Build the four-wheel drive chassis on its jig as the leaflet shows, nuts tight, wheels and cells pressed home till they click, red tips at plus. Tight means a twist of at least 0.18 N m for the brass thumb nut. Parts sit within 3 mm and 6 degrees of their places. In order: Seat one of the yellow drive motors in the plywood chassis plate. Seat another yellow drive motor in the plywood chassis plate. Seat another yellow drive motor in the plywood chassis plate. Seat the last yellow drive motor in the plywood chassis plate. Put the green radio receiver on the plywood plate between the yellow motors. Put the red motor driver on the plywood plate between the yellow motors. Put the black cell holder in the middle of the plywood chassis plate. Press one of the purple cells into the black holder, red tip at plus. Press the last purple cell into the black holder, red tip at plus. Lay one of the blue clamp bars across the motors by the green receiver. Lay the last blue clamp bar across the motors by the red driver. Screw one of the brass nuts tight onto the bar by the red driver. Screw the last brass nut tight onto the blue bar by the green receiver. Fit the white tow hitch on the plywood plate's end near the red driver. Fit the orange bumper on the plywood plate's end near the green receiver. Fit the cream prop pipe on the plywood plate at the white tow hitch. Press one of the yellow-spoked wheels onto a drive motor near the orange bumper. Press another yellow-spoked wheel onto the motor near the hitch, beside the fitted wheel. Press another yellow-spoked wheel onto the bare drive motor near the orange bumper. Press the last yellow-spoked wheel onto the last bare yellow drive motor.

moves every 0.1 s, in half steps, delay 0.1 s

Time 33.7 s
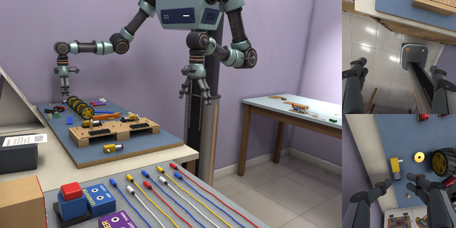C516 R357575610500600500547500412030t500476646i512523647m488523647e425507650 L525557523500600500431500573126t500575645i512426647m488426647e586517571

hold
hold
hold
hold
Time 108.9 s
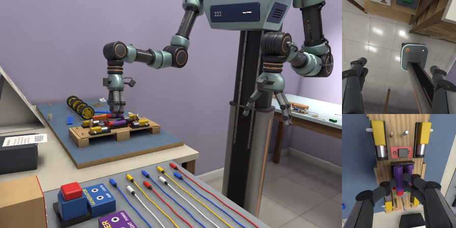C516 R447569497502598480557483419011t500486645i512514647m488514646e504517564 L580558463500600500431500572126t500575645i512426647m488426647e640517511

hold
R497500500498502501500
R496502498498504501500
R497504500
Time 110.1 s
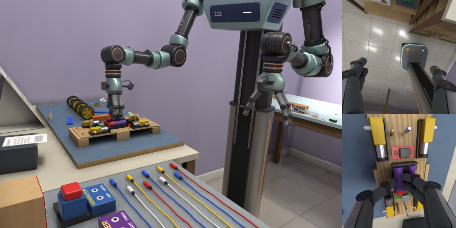C516 R446573497506598483555482418011t500486645i512514647m488514646e502516562 L580558463500600500431500572126t500575645i512426647m488426647e640517511

hold
hold
R500508500504500495500t500514494i500488495m500489496
R498516501506500491500t500522489i500482492m500483493
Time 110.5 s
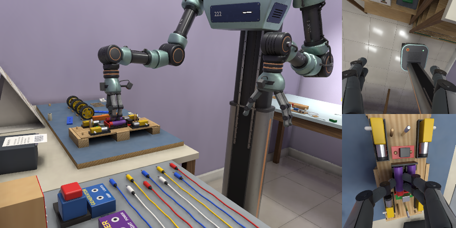C516 R446573497508598485554483418011t500486645i512514647m488514646e500515561 L580558463500600500431500572126t500575645i512426647m488426647e640517511

R498520501504500492500t500525487i500479490m500480491
R501522502t500525487
R501516502502502499500m500480491
hold
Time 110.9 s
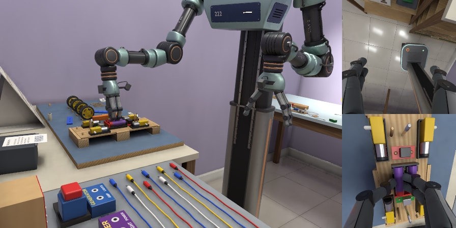C516 R446575497512598487554482417010t500487645i512514646m488514646e497513558 L580558463500600500431500572126t500575645i512426647m488426647e640517511

R501508502502500499500
R501502502
hold
R501502502
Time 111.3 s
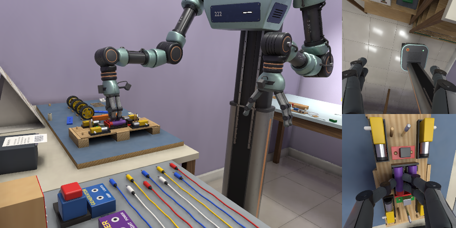C516 R446574497512598487553483417010t500487645i512513646m488514646e497513558 L580558463500600500431500572126t500575645i512426647m488426647e640517511

hold
hold
R501500502t500519491i500484493m500484494
R501498502t500507497i500494498m500495498
R501496502t500499500i500501500m500501500
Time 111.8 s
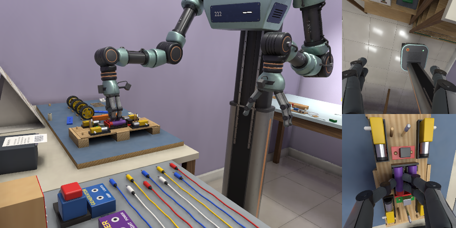C516 R446574497512598488553483417010t500487645i512513646m488514646e497513558 L580558463500600500431500572126t500575645i512426647m488426647e640517511

Rt500498500i500502500m500502500
R501496502i500502500m500502500
R501494502
R502480503496500505500
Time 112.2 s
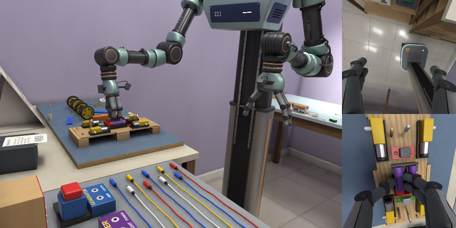C516 R446574497512598488553483417015t500484645i512516646m488516646e497513558 L580558463500600500431500572126t500575645i512426647m488426647e640517511

R502468503496500511500m500499500
R504476502506500511500t500499500m500499500
R504488499517500512500t500498500i500501500m500500501
R503498498521500512500m500501500
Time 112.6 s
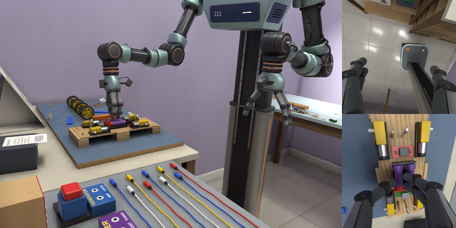C516 R446570497507599488554486417015t500484645i512516647m488516646e500515559 L580557463500600500431500572126t500575645i512426647m488426647e640517511

R502500496519500508500t500498500m500501500
R502498499511500504500
hold
hold
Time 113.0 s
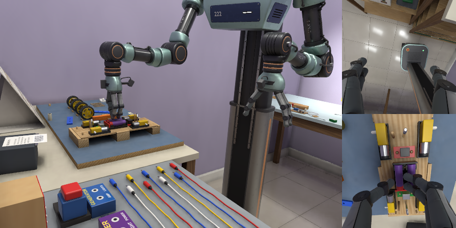C516 R446570496501600500555500416018t500482645i512517647m488517646e502513553 L580558462500600500431500572126t500575645i512426647m488426647e640517511

hold
hold
hold
Rt500497501i500503501m500503501
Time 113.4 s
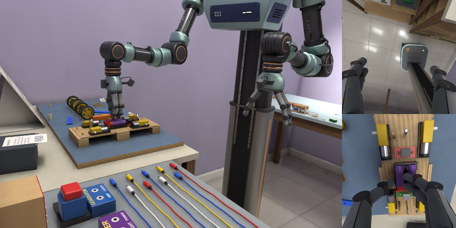C516 R446570497500600500555500416019t500481645i512517647m488517646e502513553 L580557463500600500431500572126t500575645i512426647m488426647e640517511

Rt500484505i500517504m500517504
Rt500466505i500534504m500533504
Rt500452500i500548500m500547500
Rt500463497i500537497m500537497
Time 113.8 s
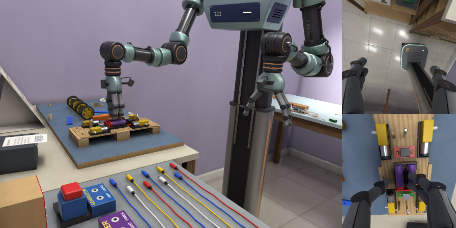C516 R446570497500600500555500416050t500465650i512533651m488533650e502513553 L580558463500600500431500572126t500575645i512426647m488426647e640517511

Rt500477495i500525495m500526495
Rt500489497
Rt500494498
Rt500498499
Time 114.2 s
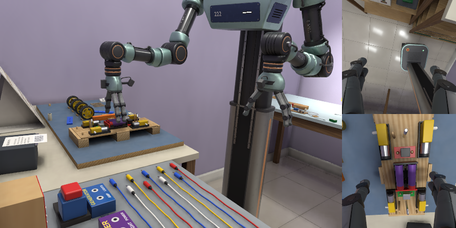C516 R446570497500600500555500416126t500427646i512572647m488572647e502513553 L580558463500600500431500572126t500575645i512426647m488426647e640517511

R499486506t500508500i500492500m500491500
R496464515500502500500t500512500i500488500m500488500
R488458537500508500500t500511500i500489500m500489500
R474472569500516500500t500509499i500490499m500489499
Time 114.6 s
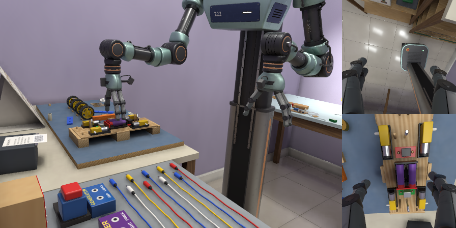C516 R446567498500600500554500416116t500432646i512566647m488565647e502513554 L580558463500600500431500572126t500575645i512426647m488426647e640517511

R467492592500522500500t500506500i500490500m500489500
R461500602500524500500t500505500i500489500m500488500
R461504602500524500500t500506500i500489500m500488499
R461504602500524500500t500507500i500489498m500488495
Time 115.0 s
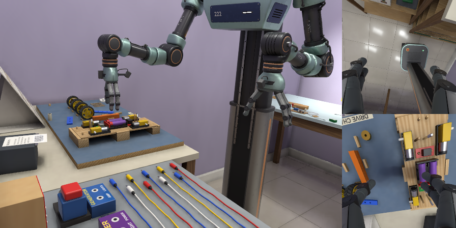C516 R439563515500600500542500409093t500442646i512553647m488552647e497516568 L580558463500600500431500572126t500575645i512426647m488426647e641517511

R462504599500524500500t500508499i500489492m500488489
R463502600500524500500t500508500i500488487m500487486
R464502599500522500500t500509496i500488486m500489489
R463504600500522500500t500509493i500489491m500490494
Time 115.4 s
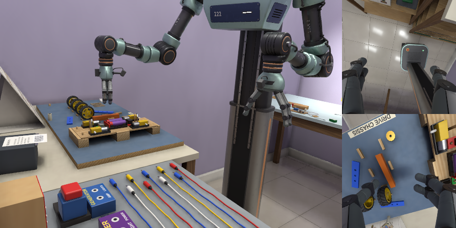C516 R430565536500600500525500403068t500451646i512537639m488535636e490514588 L580558463500600500431500572126t500575645i512426647m488426647e640517511

R462504599500524500500t500509490i500495496m500497498
R462504599500524500500t500512487i500497499m500497500
R464506595500522500500t500511491i500497500m500498500
R467512590501520502500t500509495
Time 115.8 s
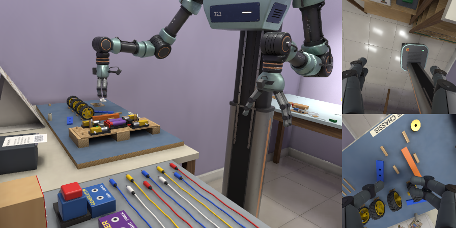C516 R422566557500600500508500400046t500464635i512528631m488527631e484507606 L580557463500600500431500572126t500575645i512426647m488426647e640517511

R478524564501516502500t500502501
R491534534t500501502i500494498m500494498
R499530508500502500500t500500499i500499500m500499500
R503514500t500503498m500501500
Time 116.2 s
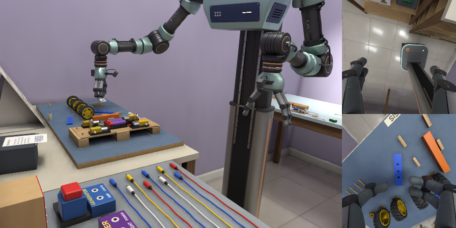C516 R416571570500600500497500400036t500471631i512524630m488524630e482502614 L579557463500600500431500572126t500575645i512426647m488426647e640517511

Ri500502501
hold
hold
R503498500
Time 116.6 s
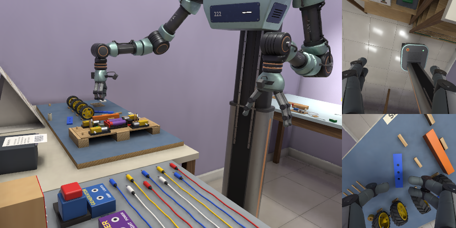C516 R416573570500600500497500400034t500474630i512524631m488525630e483503613 L579558463500600500431500572126t500575645i512426647m488426647e640517511

R503502500
R503524500
R503548500
R504560499
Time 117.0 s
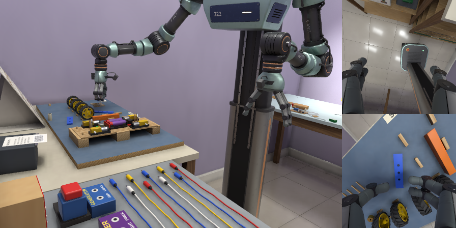C516 R416575571500600500497500400034t500474629i512525631m488525630e483504612 L580557463500600500431500572126t500575645i512426647m488426647e640517511

R506560501
R506546501
R503534500
R501516502
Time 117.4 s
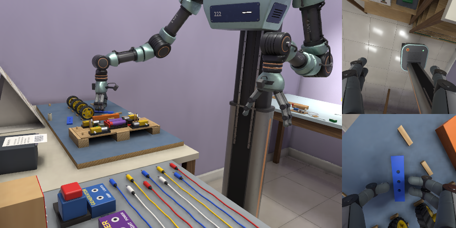C516 R417588570500600500497500400034t500474629i512525631m488525630e485507606 L579558463500600500431500572126t500575645i512426647m488426647e640517511

hold
hold
hold
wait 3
R503496498
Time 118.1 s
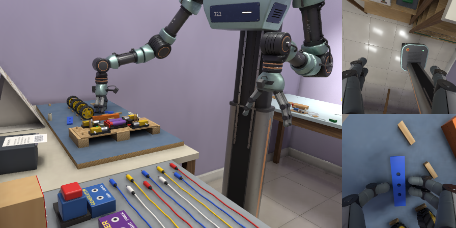C516 R417590571500600500497500400034t500474629i512525631m488525630e485508604 L579558463500600500431500572126t500575645i512426647m488426647e640517511

hold
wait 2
Rt500505500i500495500m500495500
hold
Ri500495500
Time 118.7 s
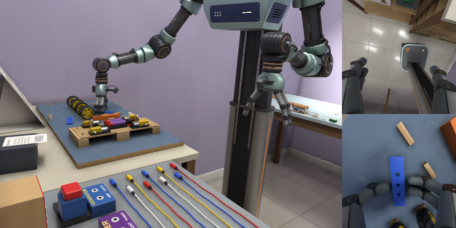C516 R417590570500600500497500400032t500475629i512524631m488524630e485508604 L580558463500600500431500572126t500575645i512426647m488426647e640517511

R503498500t500503500i500495500m500495500
Ri500495500m500495500
Rt500503500i500495500
Rt500498500i500499500m500495500
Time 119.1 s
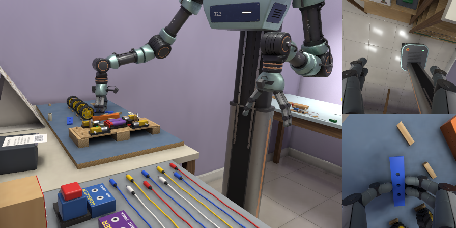C516 R417590570500600500497500400021t500480630i512517631m488518630e485508604 L579558463500600500431500572126t500575645i512426647m488426647e640517511

Rt500500499i500499499m500499500
Rt500502498i500498498m500499499
Rt500504498i500497498
Rt500504499i500497499m500498499
R503496500
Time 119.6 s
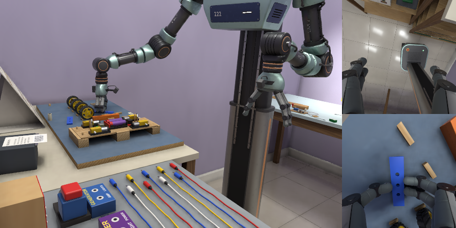C516 R417590570500600500497500400019t500480629i512516630m488516630e485508604 L580558463500600500431500572126t500575645i512426647m488426647e640517511

R503490500
R503482500
R501466502
R501448502
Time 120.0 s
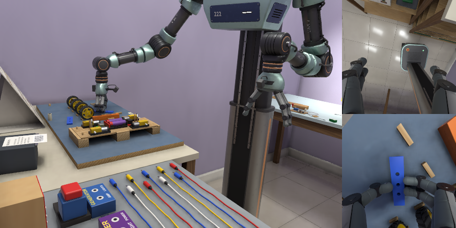C516 R417588570500600500497500400018t500480629i512516630m488516630e485508605 L579558463500600500431500572126t500575645i512426647m488426647e640517511

R503434500
R503424500
R503426500
R503436500
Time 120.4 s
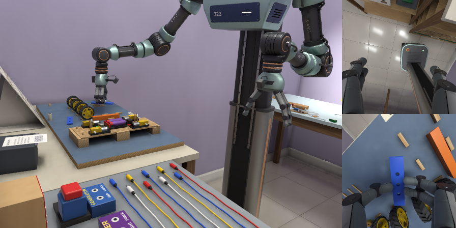C516 R417576570500600500497500400018t500480629i512516630m488516630e484504612 L580557463500600500431500572126t500575645i512426647m488426647e640517511

R503458500
hold
hold
hold
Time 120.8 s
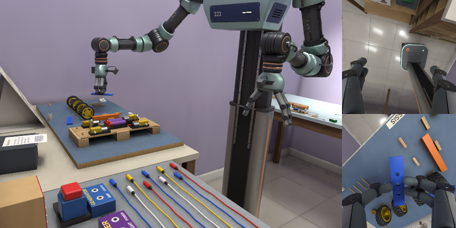C516 R417567571500600500497500400018t500480629i512516630m488516630e482500616 L580558463500600500431500572126t500575645i512426647m488426647e640517511

B500499504
R503496500 B498494516
B497487534
B495480550
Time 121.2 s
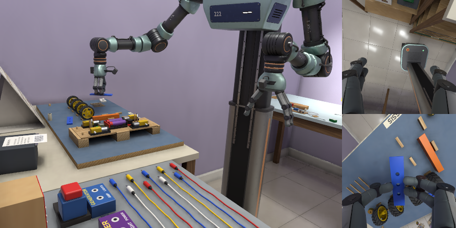C516 R416566566500600500500500400018t500480629i512516630m488516630e480500615 L582558464500600500429500570126t500575645i512426647m488426647e641517513

B495476560
B494474567
B495474566
B495476561
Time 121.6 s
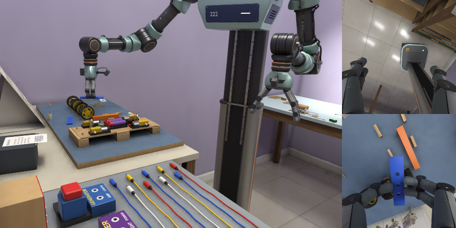C516 R410567546500600500518500402018t500480629i512516630m488516630e466500605 L592557475500600500417500556126t500575645i512426647m488426647e641517531

B496481550
B497488535
B499494518
hold
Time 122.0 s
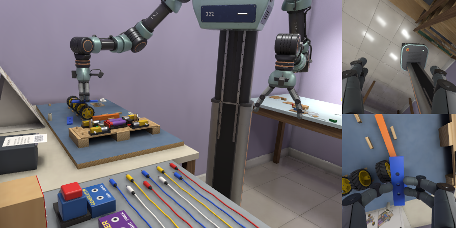C516 R408567529500600500530500405018t500480629i512516630m488516630e455500594 L597557483500600500411500545126t500575645i512426647m488426647e640517547

hold
hold
hold
hold
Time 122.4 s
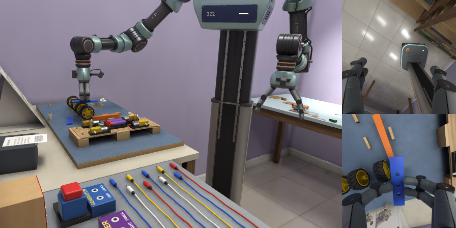C516 R409566529500600500531500405018t500480629i512516630m488516630e454500593 L598558482500600500411500545126t500575645i512426647m488426647e639517548

hold
hold
hold
R511484482500514500500
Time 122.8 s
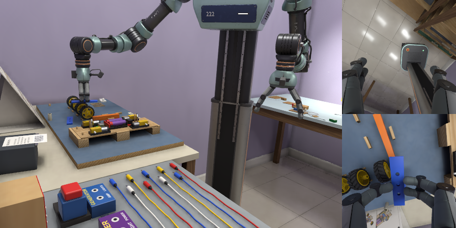C516 R408567529500600500531500405018t500480629i512516630m488516630e454500594 L598557482500600500411500545126t500575645i512426647m488426647e639517548

R520474460500530500500
R531478432500552500500
R541492412500568500500
R546498398500578500500
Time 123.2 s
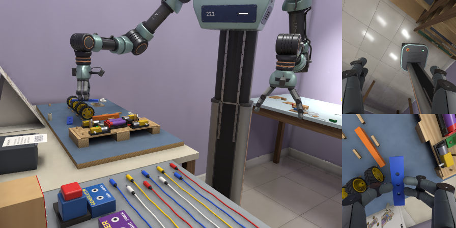C516 R413563519500600500504500400018t500480629i512516630m488516630e456503587 L598557483500600500411500545126t500575645i512426647m488426647e639517548

R546498395501580502500
R546496398501578502500
R546496401498578501500
R544498402498578501500
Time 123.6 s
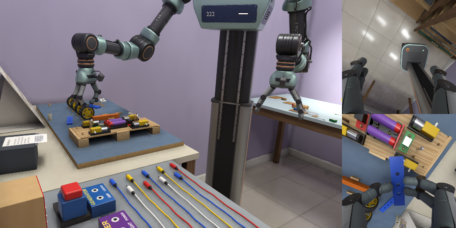C516 R422563497500600501449501414018t500480629i512515630m488516630e465509565 L598558482500600500411500545126t500575645i512426647m488426647e639517548

R540504410498572501500
R527518440500548500500
R515532474500522500500
R505524494498508501500
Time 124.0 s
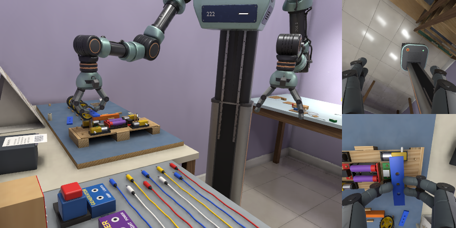C516 R429566481501600501418501443018t500480629i512515630m488516630e472508548 L598558482500600500411500545126t500575645i512426647m488426647e639517548

R500508503
hold
hold
R501506502
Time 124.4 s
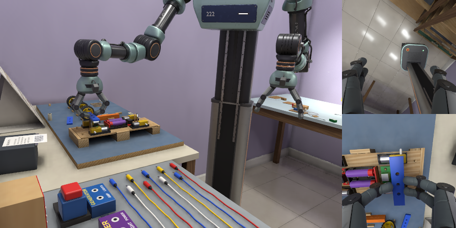C516 R429569480500600500417500445018t500480629i512515630m488516630e473508547 L598557482500600500411500545126t500575645i512426647m488426647e639517548

R500516500
R501520502
R501518502
R501518502
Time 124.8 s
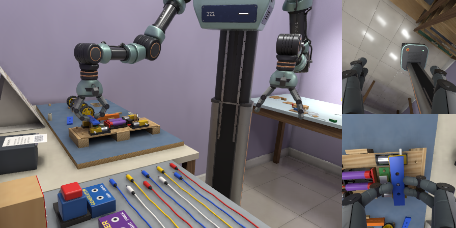C516 R429572480500600500417500445018t500480629i512515630m488516630e473508547 L598558482500600500411500545126t500575645i512426647m488426647e639517548

R501516502
hold
hold
hold
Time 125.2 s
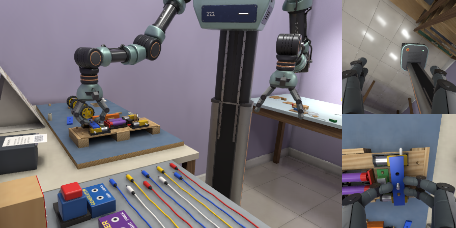C516 R429575480500600500417500444018t500480629i512516630m488516630e473508546 L598558482500600500411500545126t500575645i512426647m488426647e639517548

Rt500502499i500499500
Rt500499500i500499500m500499500
Rt500498500i500502500m500502500
Rt500497500i500503500m500503500
Rt500493500i500509500m500509500
Rt500495500i500508500
hold
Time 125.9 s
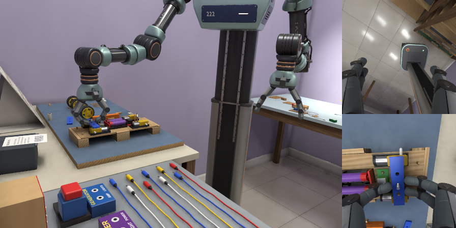C516 R429575480500600500417500444025t500477629i512519631m488519630e473508546 L598558482500600500411500545126t500575645i512426647m488426647e639517548

hold
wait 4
R501496502
hold
R501486502
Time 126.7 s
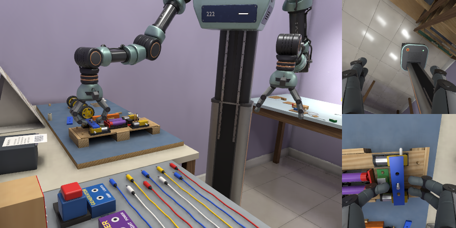C516 R429575480500600500417500444034t500474629i512525631m488524630e473508546 L598558482500600500411500545126t500575645i512426647m488426647e639517548

R501470502
R496452511500502500500
R482442526500504500500
R462452549500508500500
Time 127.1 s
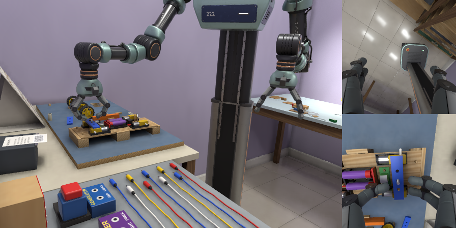C516 R429569481500600500417500445034t500474629i512525631m488524630e473508548 L598558482500600500411500545126t500575645i512426647m488426647e639517548

R446480571500510500500
R432502586502512499500
R429510588500514500500
R430510587499514498500
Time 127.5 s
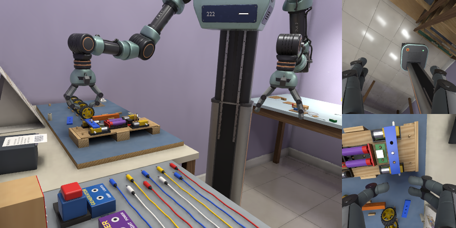C516 R418564494500600500413500451034t500474629i512525631m488524630e464507559 L598558482500600500411500545126t500575645i512426647m488426647e639517548

R432508586500514500500
R432508589500514500500
R435508586500512500500
R441508574500512500500
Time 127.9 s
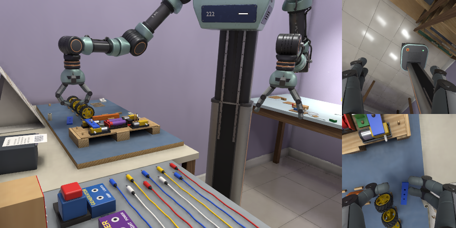C516 R403567512500600500408500460034t500474629i512525631m488524630e455503571 L598558482500600500411500545126t500575645i512426647m488426647e639517548

R454510559500510500500
R474508535
R490504517501502502500
hold
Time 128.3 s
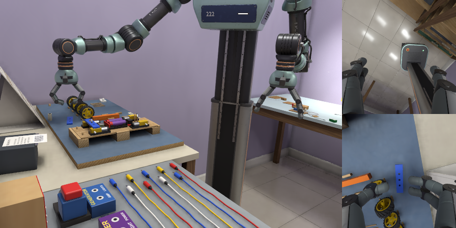C516 R392569525501600500406501466034t500474629i512525631m488524630e451499577 L598557482500600500411500545126t500575645i512426647m488426647e639517548

hold
hold
hold
R503518500
